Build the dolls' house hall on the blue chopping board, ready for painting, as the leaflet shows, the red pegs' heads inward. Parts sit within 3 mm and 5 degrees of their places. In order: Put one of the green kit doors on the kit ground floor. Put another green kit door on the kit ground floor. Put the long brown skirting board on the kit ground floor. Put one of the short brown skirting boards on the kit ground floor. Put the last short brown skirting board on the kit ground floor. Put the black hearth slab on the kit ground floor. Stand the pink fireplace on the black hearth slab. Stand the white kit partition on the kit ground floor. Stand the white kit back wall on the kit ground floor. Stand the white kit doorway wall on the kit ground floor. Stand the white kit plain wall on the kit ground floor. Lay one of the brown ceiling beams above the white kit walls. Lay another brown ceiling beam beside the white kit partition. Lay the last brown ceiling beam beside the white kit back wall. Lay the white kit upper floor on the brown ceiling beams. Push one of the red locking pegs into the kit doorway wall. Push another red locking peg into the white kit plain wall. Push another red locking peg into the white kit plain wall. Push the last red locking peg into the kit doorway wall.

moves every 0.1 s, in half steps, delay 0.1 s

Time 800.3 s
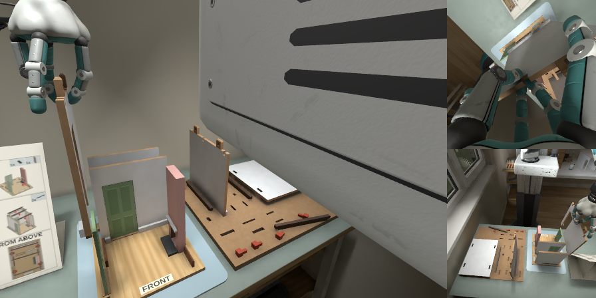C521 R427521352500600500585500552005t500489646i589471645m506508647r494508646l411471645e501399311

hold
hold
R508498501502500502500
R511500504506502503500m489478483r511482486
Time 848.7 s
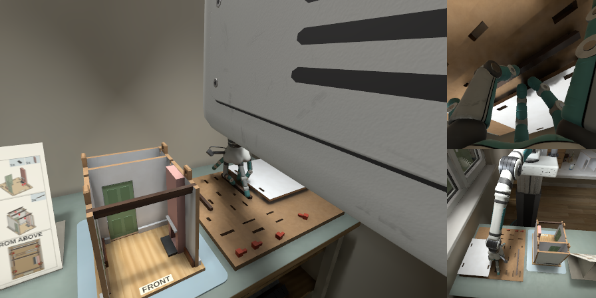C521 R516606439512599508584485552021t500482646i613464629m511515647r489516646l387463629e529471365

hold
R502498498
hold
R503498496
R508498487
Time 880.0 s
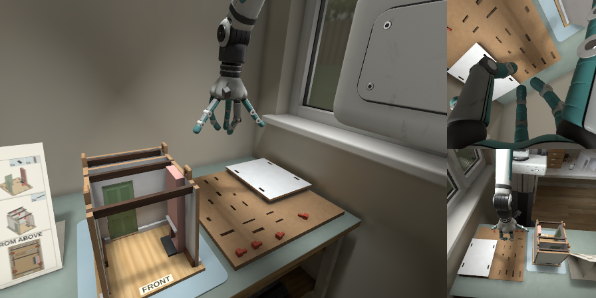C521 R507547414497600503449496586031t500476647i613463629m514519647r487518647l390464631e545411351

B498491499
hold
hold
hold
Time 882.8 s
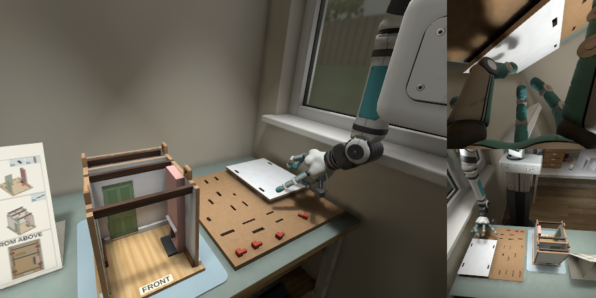C521 R567591426459562567467422553031t500476647i613463629m514519647r487519647l390464631e592450376

R499540496
R501520496
hold
hold
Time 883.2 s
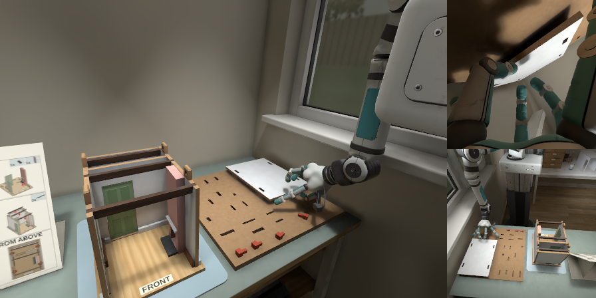C521 R567601426458561567468421552031t500476647i613463629m514519647r487519647l390464631e593460377

hold
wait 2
R498498498
hold
R498498500
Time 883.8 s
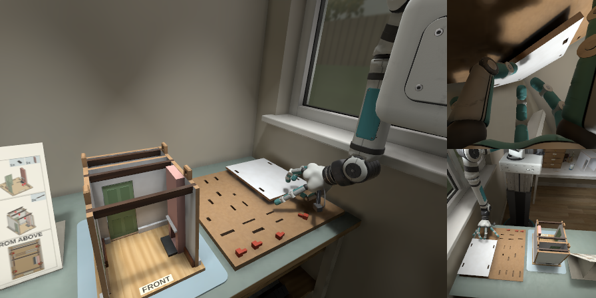C521 R567601425458561567468421552031t500476647i613463629m514519647r487519647l390464631e592460377

hold
hold
hold
R501510496
R501522496
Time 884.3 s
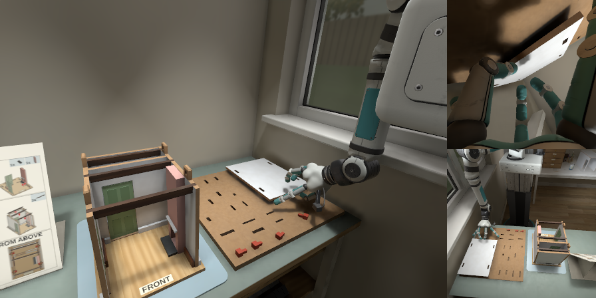C521 R566601426458561567468421552031t500476647i613463629m514519647r487519647l390464631e592461377

R500526498
R500522500
R498516502
R497510506
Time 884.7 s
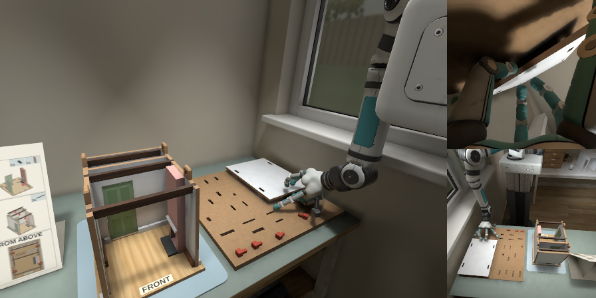C521 R566606426458561567468421552031t500476647i613463629m514519647r487519647l390464631e592466377

R494504511
R489500514l498499498
R489500518l496498496
R489500514
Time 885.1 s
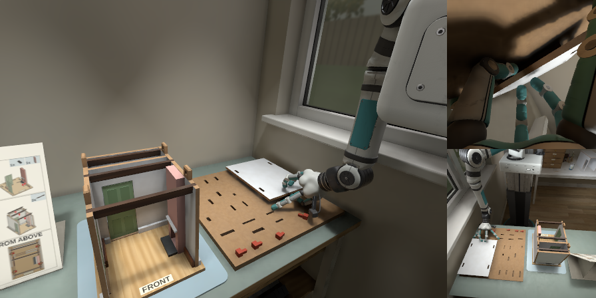C521 R565607428458562567468421552030t500478646i613463629m514519647r487519647l389464631e591467377

R494500509l498499498
R497500504t500498501
Rt500497501
hold
Rt500498501m499499500r501498500l501500501
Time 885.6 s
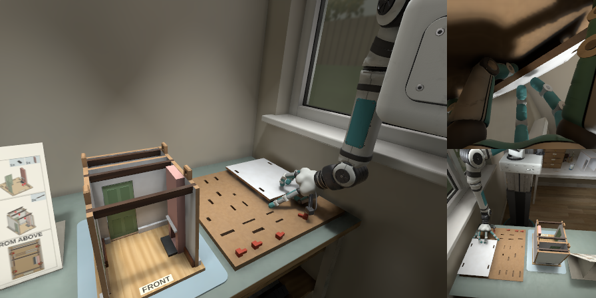C521 R564607430458562566468422553030t500478646i613463629m514519647r487518647l386463628e589467377

Rt500499501m497496500r503495500
hold
Rm497496500r504495500
Rm497496500r504495500
Rm497496500r504495500
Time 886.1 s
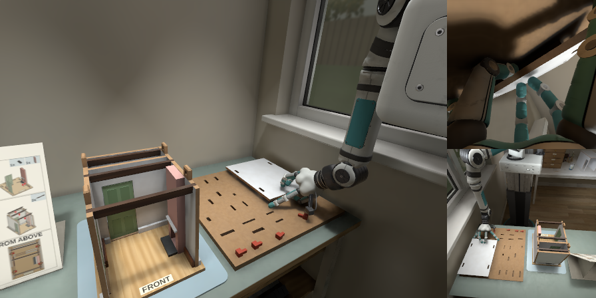C521 R564607430458562567468421553021t500478646i613464629m510514647r491513647l387463629e589467377

Rm497496500r504495499
Rm497495500r501499499
Rt500499500m497495499
Rt500501500m499499499r502496498
Rt500506498i498501502m497495497r504493497l501501501
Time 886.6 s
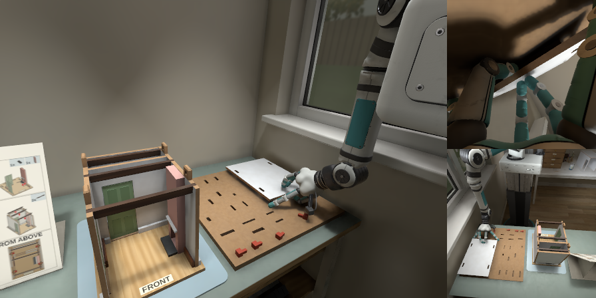C521 R563607430458561567468421552016t500478646i613463629m508511647r492511647l387463629e589467377

Ri496501504l502501502
Ri495501504m497495497l502501502
Rt500506497m496495496r504493496l503501503
Rt500507496r505493495
R500500498t500508496i495501504m496494496r505492495
R495492495498502498500
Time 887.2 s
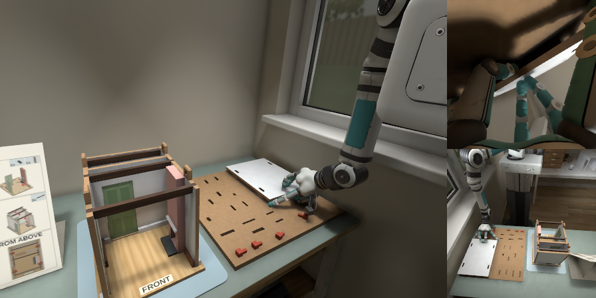C521 R564607430458561567468421552014t500479646i609465632m507509646r493510647l390464632e589468377

R489480492498506498500t500509495i495501504m495493495r506491494l503501502
R479462490500510500500t500510495i495501503r507491494l503501502
R473450489500512500500t500511495i496501503m495493495r507491494l502500502
R467440492500514500500t500511495i497501502m494493495l505501504
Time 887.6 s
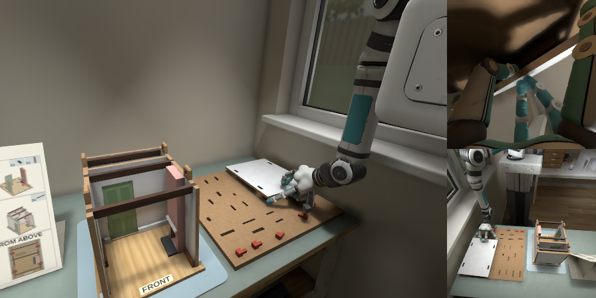C521 R561603429461561569470421554011t500480646i604466636m506508645r494508646l393466634e586463377

R460434495500516500500t500511494r507492494
R458432499500516500500t500511494i498501501m493493494r507491493l503501502
R457432505498516500500t500511494i498501501m492493494r508490493
R461432514498516500500t500511494i498501501m492493494r508490492l501501501
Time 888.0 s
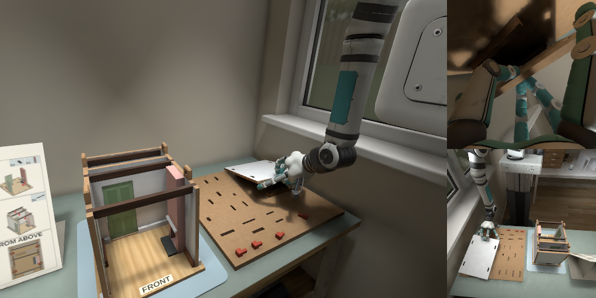C521 R553590429469561573476421556007t500483644i600467639m507506644r495506645l397466638e574450376

R466432521500512500500t500512494i498501501m492493494r508490492l503501502
R473434528502508500500t500512493i498501501m491492493r509490491
R479434537500506500500t500513493i498501502r509489491
R484436544t500513492m490491492r510488491l503501502
